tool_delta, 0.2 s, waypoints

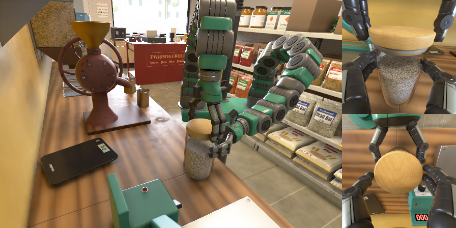R 109 289 524, 0 100 0, 49 0 -87, 105, tips 0 -64 145, 12 59 147, -12 59 147. L 115 348 527, -87 11 -48, -48 0 87, 91, tips 0 56 146, 12 -52 147, -12 -52 147. Camera 465, 2 43 90, 100 -4 0

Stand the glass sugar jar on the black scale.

R502496484500500500521t500491501i500515500m500515500 L500500500500500500486t500463496i500531497m500531497
